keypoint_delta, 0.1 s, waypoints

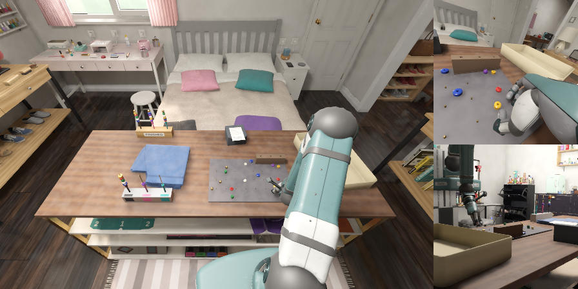R 298 828 513, -27 90 33, 78 0 62, 15, tips 17 26 107, 17 69 108, 6 43 74. Base. Head -8 47. Camera 1680, 0 72 70, 100 0 0

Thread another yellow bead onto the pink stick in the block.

R498505509504501501497500495t500499500i500501500m500501500 B500500500 E501501
